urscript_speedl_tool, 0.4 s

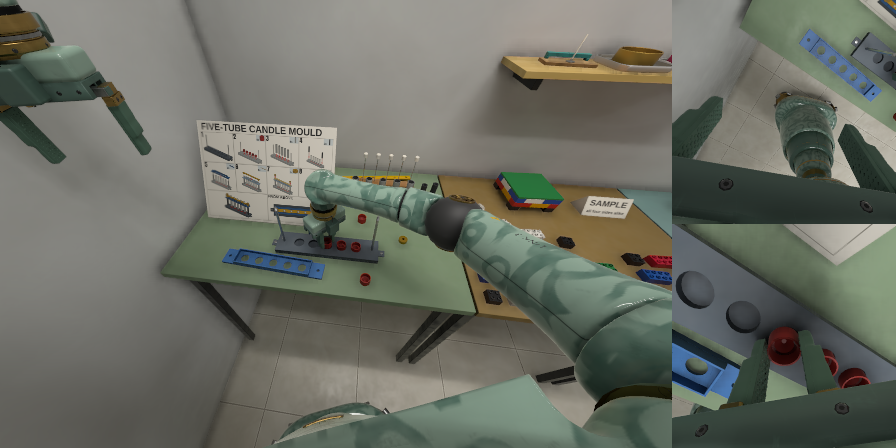R -29 540 420, 2 100 0, 78 -2 62, 28. L -362 177 313, -1 100 0, 98 1 21, 110. Base. Camera 1378, 0 74 67, 100 0 0

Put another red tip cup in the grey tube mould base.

speedl(in_tool([-0.001, 0.000, 0.014, 0.00, 0.00, 0.00]), a=5) # right
rq_move(198) # right
speedl(in_tool([0.000, 0.000, 0.000, 0.00, 0.00, 0.00]), a=5) # left
rq_move(0) # left
set_base([0.000, 0.000, 0.000])
